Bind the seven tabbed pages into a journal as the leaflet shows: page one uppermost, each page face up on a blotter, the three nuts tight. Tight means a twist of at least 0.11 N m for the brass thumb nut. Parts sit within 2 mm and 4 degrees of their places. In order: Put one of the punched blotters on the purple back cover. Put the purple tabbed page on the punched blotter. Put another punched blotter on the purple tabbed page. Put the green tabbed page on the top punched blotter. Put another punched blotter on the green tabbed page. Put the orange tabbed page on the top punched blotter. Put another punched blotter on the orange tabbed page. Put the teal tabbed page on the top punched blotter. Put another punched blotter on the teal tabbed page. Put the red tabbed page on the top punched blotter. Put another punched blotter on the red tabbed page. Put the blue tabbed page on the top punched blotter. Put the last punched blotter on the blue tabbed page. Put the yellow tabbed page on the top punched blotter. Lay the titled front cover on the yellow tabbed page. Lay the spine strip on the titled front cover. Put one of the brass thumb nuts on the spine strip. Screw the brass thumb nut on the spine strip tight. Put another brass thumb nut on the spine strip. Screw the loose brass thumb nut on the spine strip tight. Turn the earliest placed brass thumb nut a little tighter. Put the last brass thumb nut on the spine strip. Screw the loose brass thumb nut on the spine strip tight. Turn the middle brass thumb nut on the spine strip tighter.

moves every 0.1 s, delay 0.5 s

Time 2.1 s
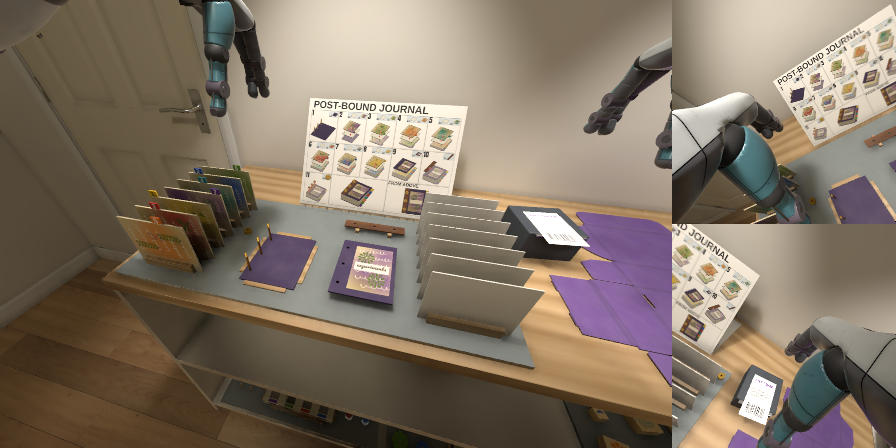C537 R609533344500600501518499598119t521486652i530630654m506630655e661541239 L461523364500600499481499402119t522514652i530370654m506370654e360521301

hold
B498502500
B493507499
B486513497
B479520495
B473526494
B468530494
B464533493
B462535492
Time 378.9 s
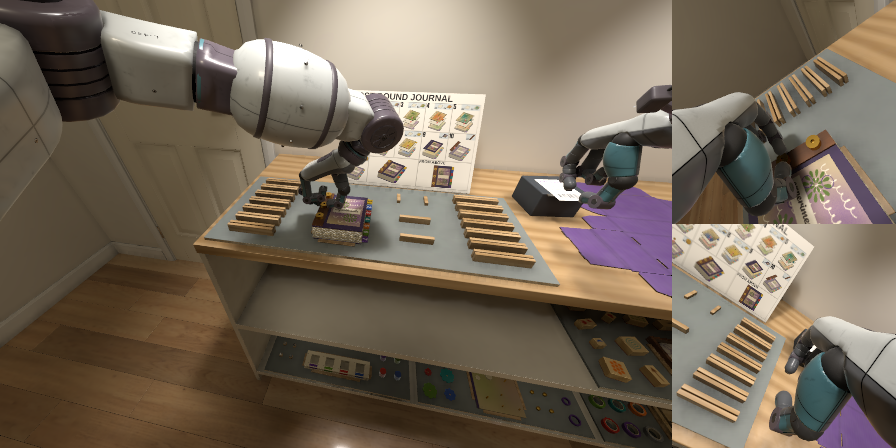C537 R611562350500600500518500598016t524533633i526584636m509554593e664522224 L491592383499600500597501476003t525460633i528427635m509446584e421504330

L499500500500515499500
L499500500501513500500e487497495
L499500501501512500500
L499500501500512500500
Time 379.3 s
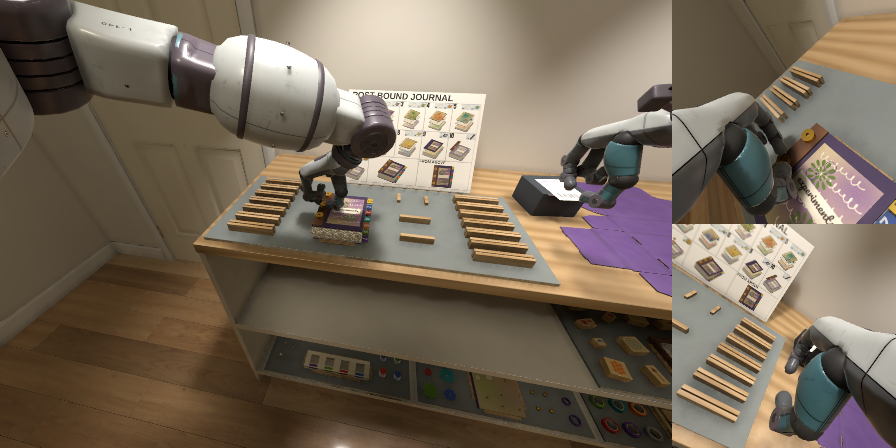C537 R611562350500600500518500598016t524533633i526584636m509554593e664522224 L491592383499600500587501451003t525460633i528427635m509446580e415502328

L500500501500512499500
L500500501500511499500e484507497
L500500501500511500500e484514499
L500500501500512500500
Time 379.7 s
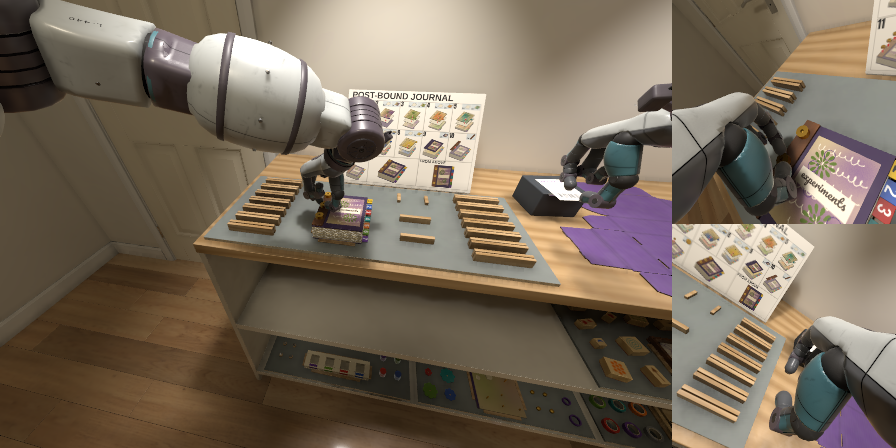C537 R611562350500600500518500598016t524533633i526584636m509554593e664522224 L491592383499600501574501433004t525460633i528427635m509445579e410501326

L499500500500512500500
L500500500500512500500
L500500501500511500500
L500500501500512499500
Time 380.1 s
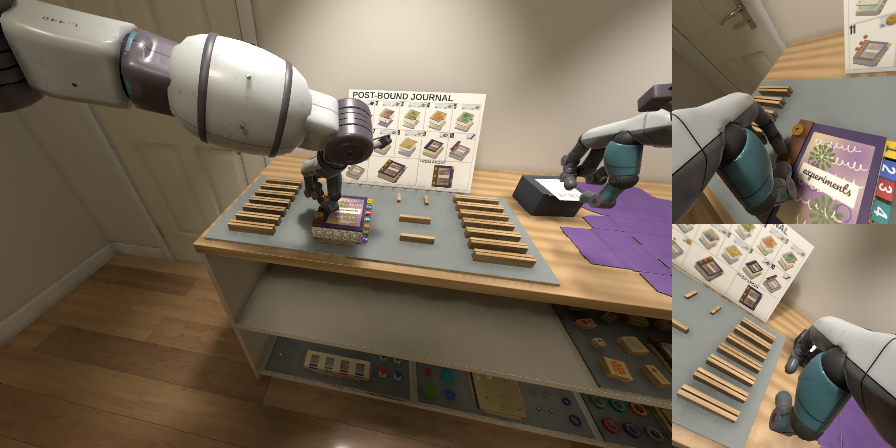C537 R611562350500600500518500598016t524533633i526584636m509554593e664522224 L491592384499600501562501421004t525460633i528427635m509445579e404503324

L500500501500512499500
L499500501500511499500
L500500500500507500500
L500500500
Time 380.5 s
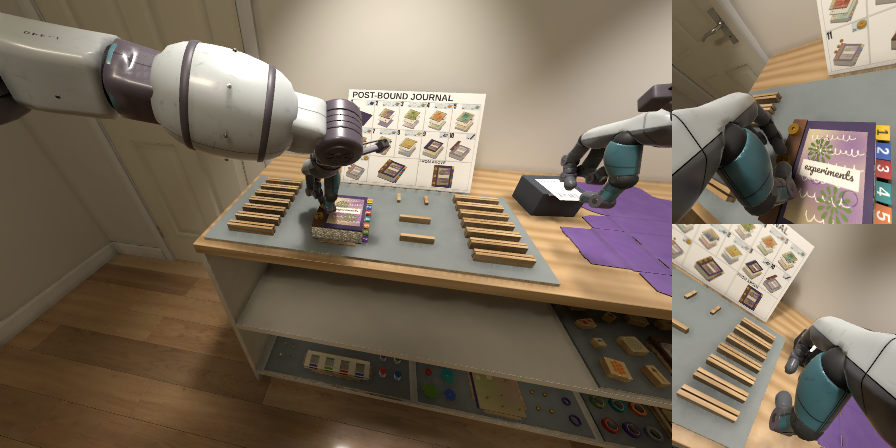C537 R611562350500600500518500598016t524533633i526584636m509554593e664522224 L491592384499600501547501412004t525460633i528427636m509445579e399506323

hold
hold
Lt500493497i501507497
L500500500501502500500t500501500i500501500
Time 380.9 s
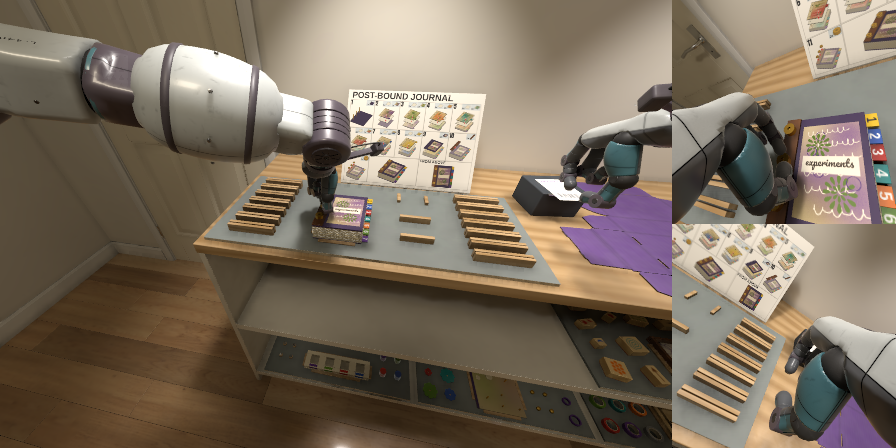C537 R611562350500600500518500598016t524533633i526584636m509554593e664522224 L491592384500600501532501405004t526460633i528427635m509445579e393507321

L500500500501503500500i500499500e498497498
L500500500500504500500t500501500
L500500500500504500500t500501500i500499500
L500501500500503500500t500501500
L501500500500492500500t500506501i500495499m500500501
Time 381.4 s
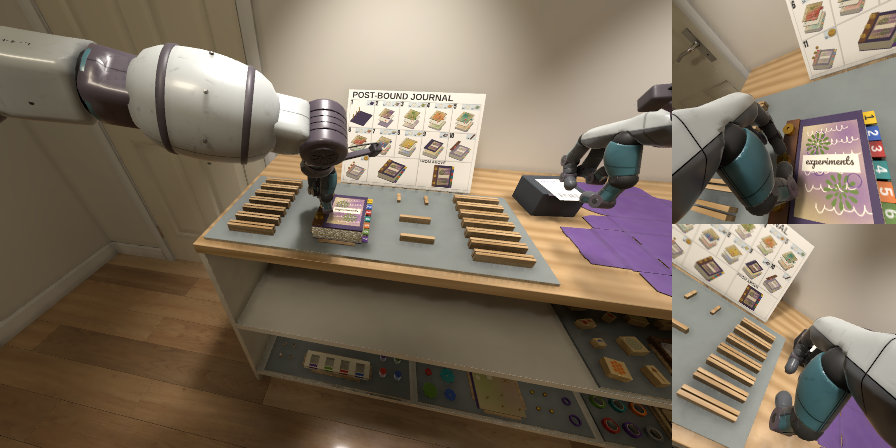C537 R611562350500600500518500598016t524533633i526584636m509554593e664522224 L491592384500600501530501405004t526461633i528427636m509445579e393507321

L501500499499477499500t499507502i499492499m500501507e522495509
L502499498499461500500t498505500i498493499m500502509
L502498498499449501500t498500499i498497500m500501509e550497519
L503500498499443501500t499497499i499500500m499500507
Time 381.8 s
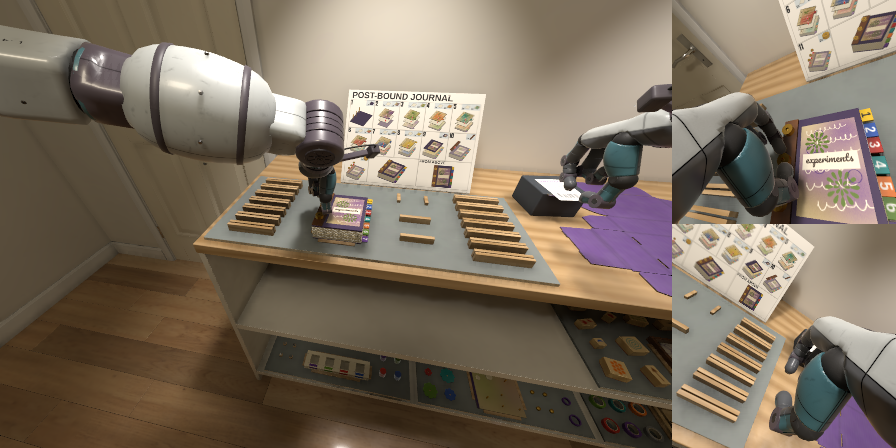C537 R611562350500600500518500598016t524533633i526584636m509554593e664522224 L491592384499600501525501403007t527462633i528425636m509445579e392507320

L503501499499443501500e552505517
L502502499499449502500m500499503e549496511
L501501499499458502500e542490506
L501500499500475502500
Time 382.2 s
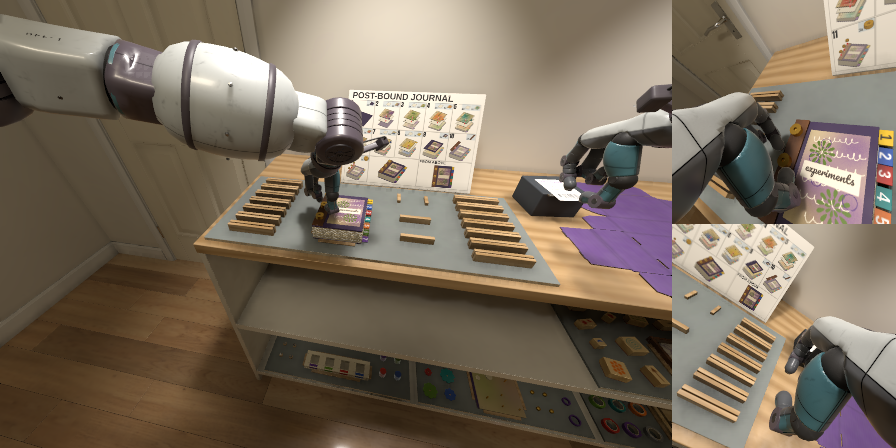C537 R611562350500600500518500598016t524533633i526584636m509554593e664522224 L491592384501600500560500420016t525468634i526418635m509446586e399506323

L500499500500490501500
hold
hold
hold
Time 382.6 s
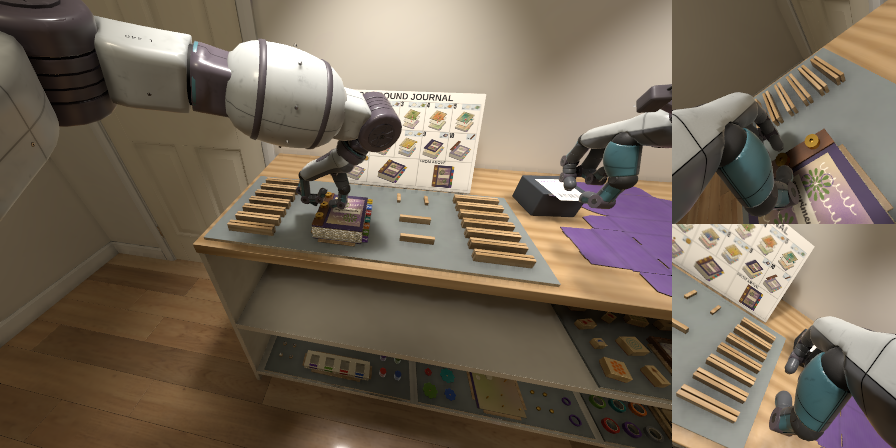C537 R611562350500600500518500598016t524533633i526584636m509554593e664522224 L492592383501600500599499484013t525466633i526418635m509446592e419506330

hold
Lt499498500i500503500
Lt499496500i500505500
hold
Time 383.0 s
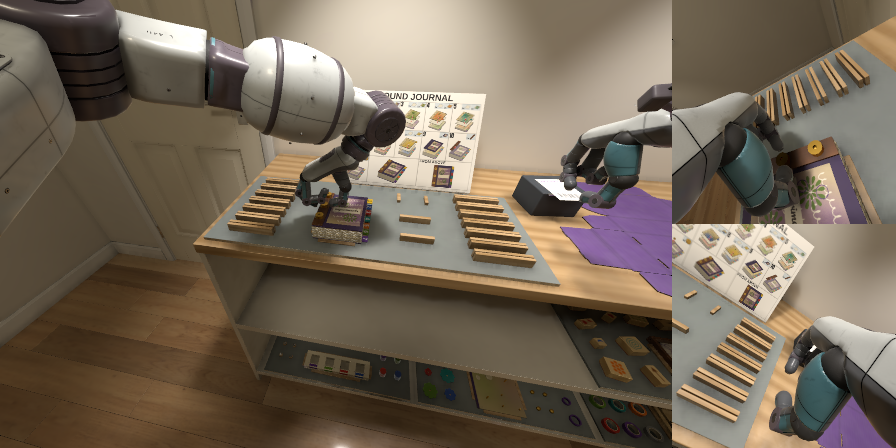C537 R611562350500600500518500598016t524533633i526584636m509554593e664522224 L492592383500600500600500500013t525465633i526418635m509445592e425505331

Lt500497500i500505500
Li500505500
Lt500503499i500505500
Lt500500499i500502499
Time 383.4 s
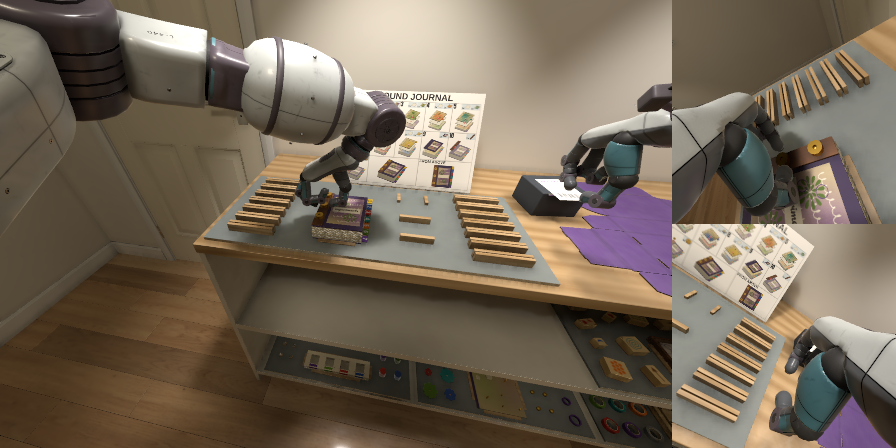C537 R611562350500600500518500598016t524533633i526584636m509554593e664522224 L492592383500600500600500500012t524465633i526420635m509445592e425505331

Lt501494497i501506496m500500497
Lt502487495i502511493m500501496
Lt502490496i502510495
L501500501500502500500t501489496i502512495m500500496
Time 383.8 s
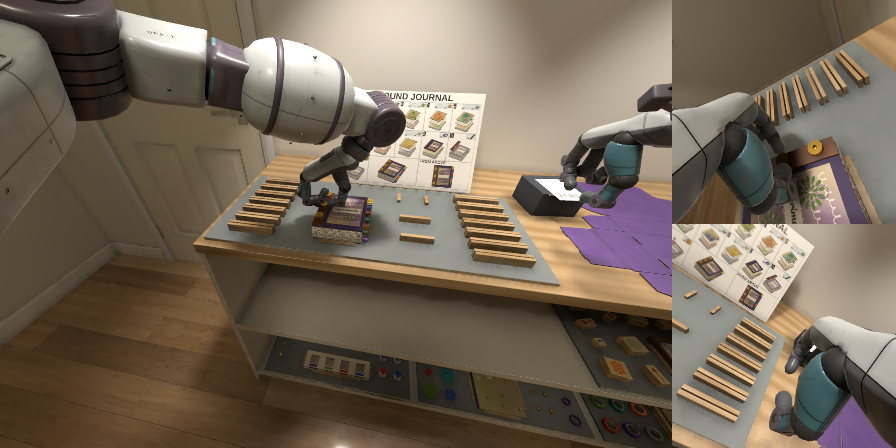C537 R611562350500600500518500598016t524533633i526584636m509554593e664522224 L492592383500600500600500500006t524462634i526425636m509445592e425505331

L500500501500507500500t501488495i502513494m500500496e499494498
L500500500500511500500t502487495m500500496
L500500500500512500500t502486495i503515493m500500496
L500501501500511500500m500500496
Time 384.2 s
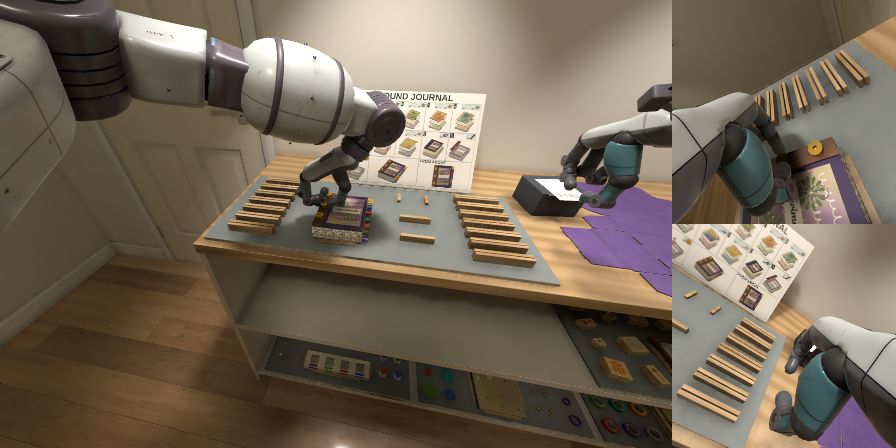C537 R611562350500600500518500598016t524533633i526584636m509554593e664522224 L492592383500600500600500500004t524461632i527426634m509446589e425505331

L499501501500511500500
L499501501500512500500t500487494i503515492m500499497
L499501501500512500500
L499501501500512500500
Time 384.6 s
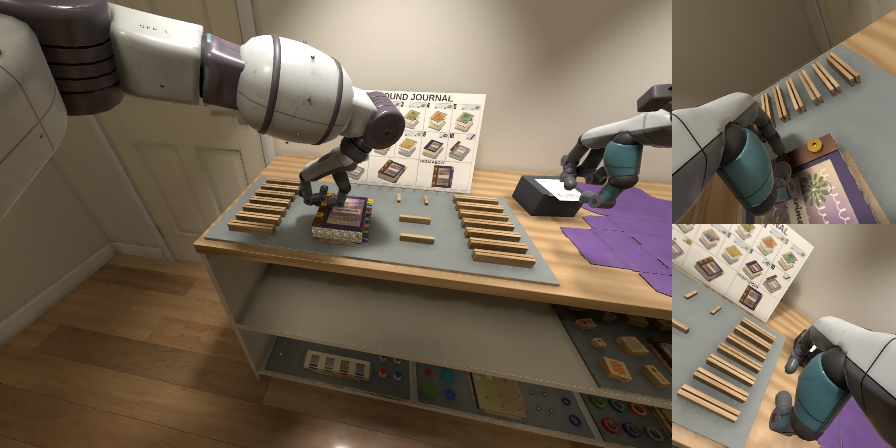C537 R611562350500600500518499598016t524533633i526584636m509554593e664522224 L492592383500600500599500489003t525460633i527426635m509446585e424503330

L499501501500512500500m500499498
L500502501500510500500
L499502501500507500500e498496498
L499502501500505500500
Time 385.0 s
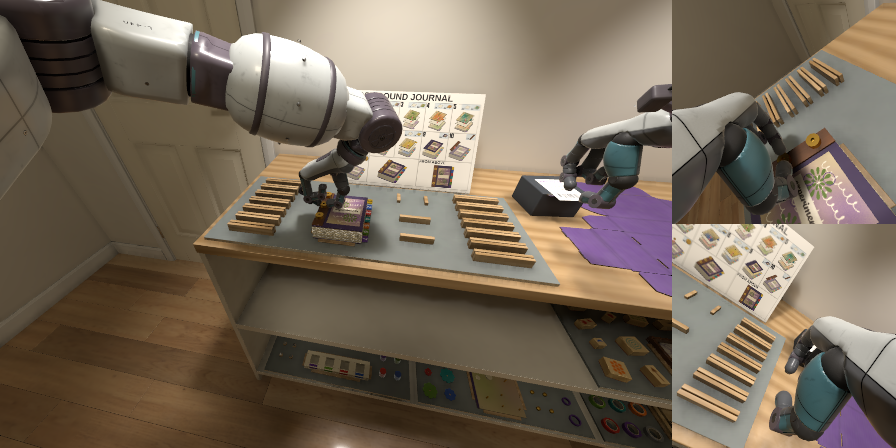C537 R611562350500600500518499598016t524533633i526584636m509554593e664522224 L492592383500600500596500472003t526459633i527427636m509445581e421502329

L499502501500504500500
L499502501500504500500
L500501501500499500500
hold
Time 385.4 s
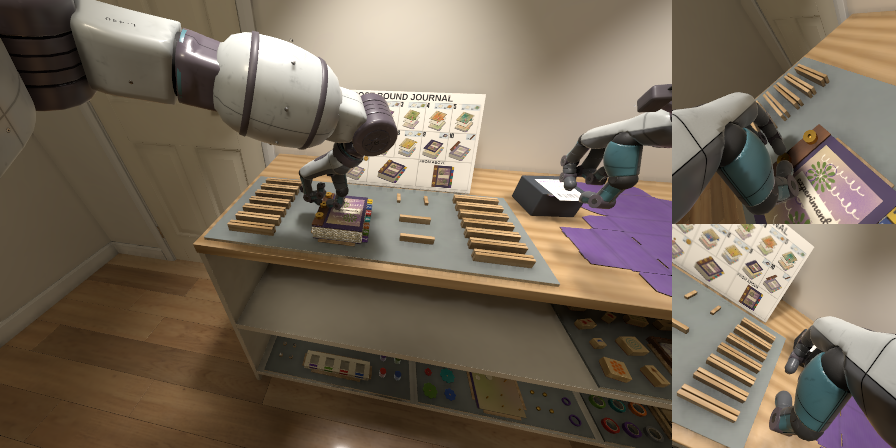C537 R611562350500600500518499598016t524533633i526584636m509554593e664522224 L491591383500600500591501459004t527460633i528427636m509444578e417502328

hold
hold
hold
L500501500500501500500t498492496i501509495
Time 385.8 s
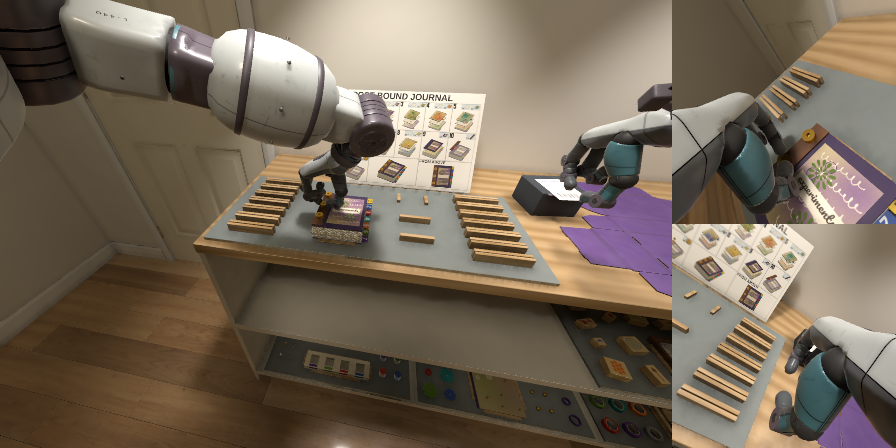C537 R611562350500600500518499598016t524533633i526584636m509554593e664522224 L491591383500600500589500454004t527460633i528427636m509444578e416500327

Lt500499499i500502499
L500501500500502500500t500501500i500499500
L500501500500504500500
L500501500500505500500t500501500i500499500
L500500500500505500500t500502500i500499500
L500498500500504500500t500505501i500496500
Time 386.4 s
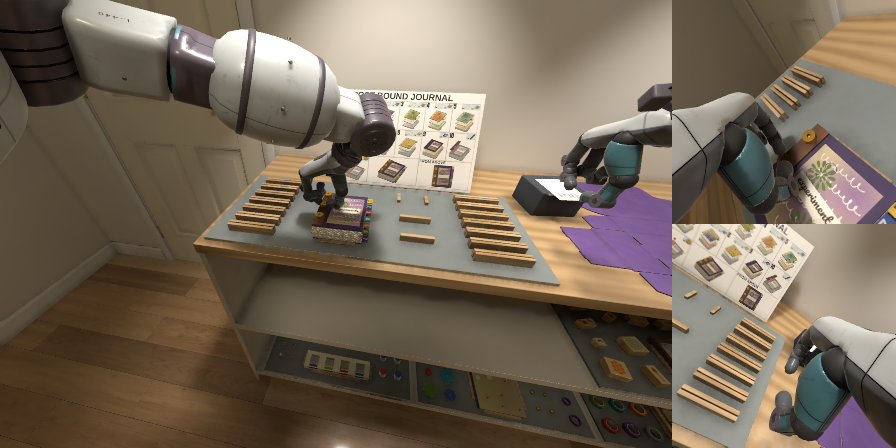C537 R611562350500600500518500598016t524533633i526584636m509554593e664522224 L491591383500600501590500456004t527460633i527427636m509444578e417501327

L499495500t498509500i499490499m500501506
L497489500t498509501i498488499m500501507
L494485499500502500500t498509500i498488500m500500507
L488481497500507500500t498509504i498490501m500500508e483488490
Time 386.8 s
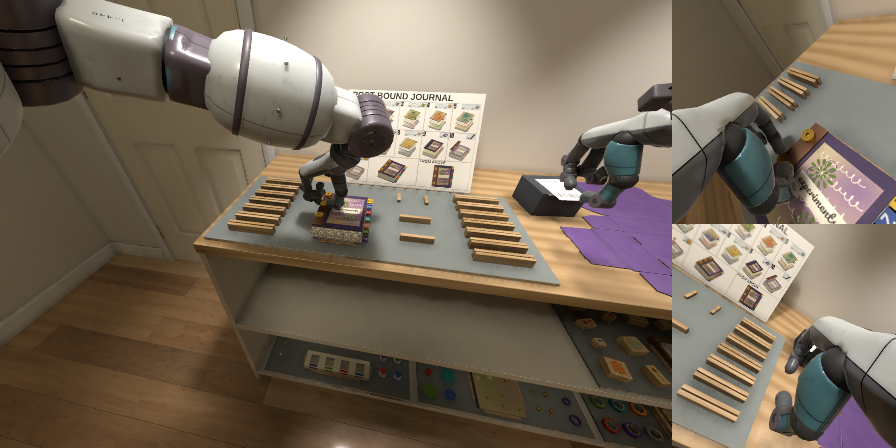C537 R611562350500600500518500598016t524533633i526584636m509554593e664522224 L491591383500600501587500451006t527461633i527425636m509444578e415500327

L480479495499513500500t496510509i498491506m500500507e470488485
L470477492499520500500t495511514i497492510m500501506e447503481
L461477490500526500500t498509514i497490516e429519476
L455479490500529500500t502506510e423524469
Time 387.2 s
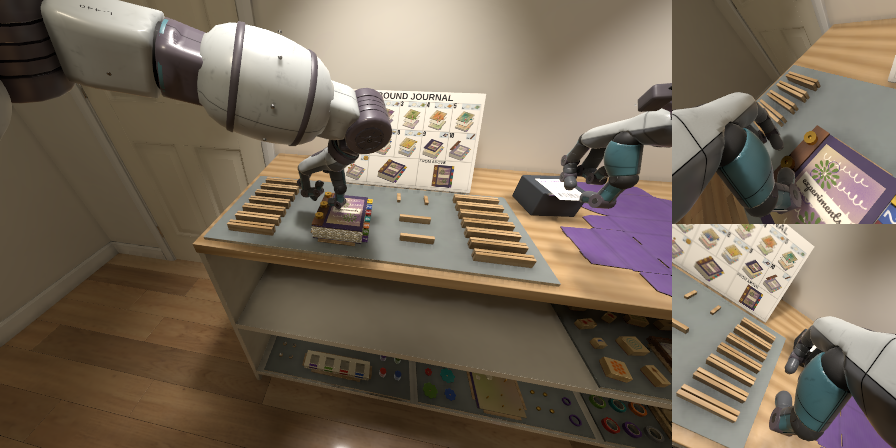C537 R611562350500600500518500598016t524533633i526584636m509554593e664522224 L490588383500600501586500448020t526470634i526415635m509445584e414499326

L454479490500530499500t500504504e427519461
L454479489500531499500t499505501e429516453
L454478488499532499500t499500500e432519448
L457480489499529499500e441528452
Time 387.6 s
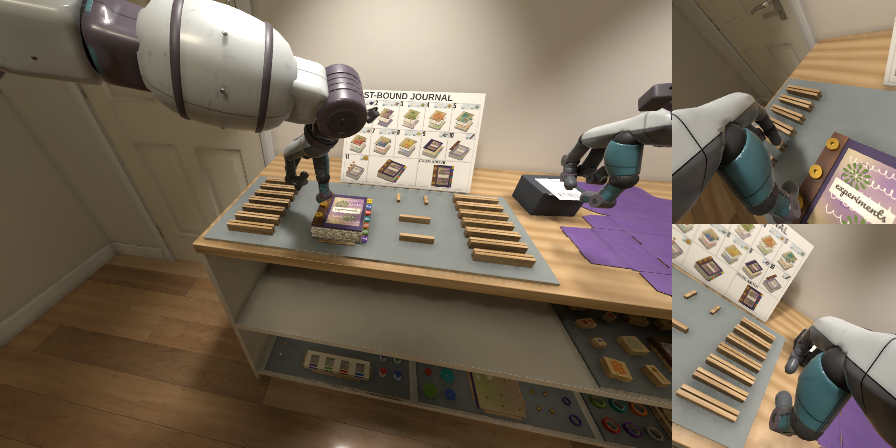C537 R611562350500600501518500598016t524533633i526584636m509554593e663522224 L481579381499600500572500430039t521483646i523402644m509446592e400497320

L462483492500525499500e452535459
L472489495500519499500e467530470
L481492497500513500500t499500500e479522480
L491495498499506500500
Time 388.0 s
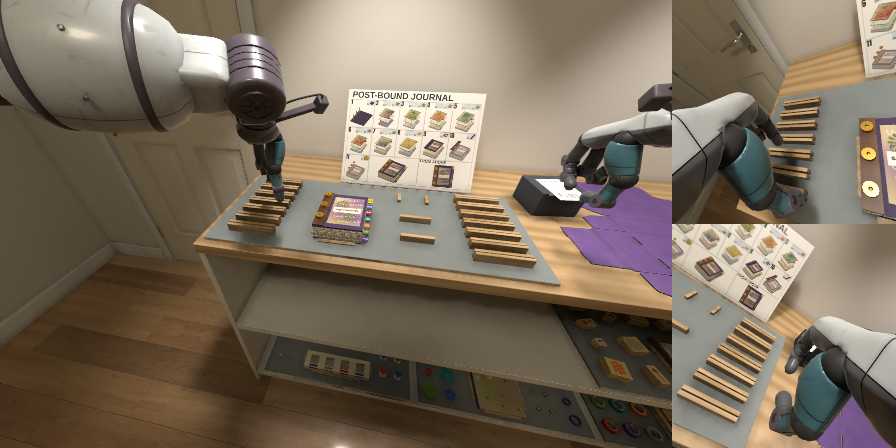C537 R611562350500600501518499598016t524533633i526584636m509554593e664522224 L462570376499600500535500406048t521489652i521397653m509446593e370505305

L497498499499502500500
L500500500
hold
hold
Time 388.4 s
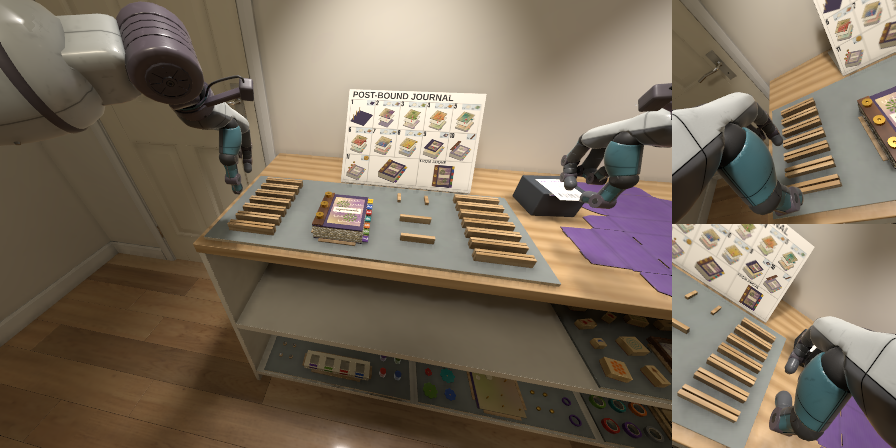C537 R611562350500600500518499598016t524533633i526584636m509554593e664522224 L448564373500600500502500400046t522488652i521397653m509446593e350516287

hold
hold
hold
hold
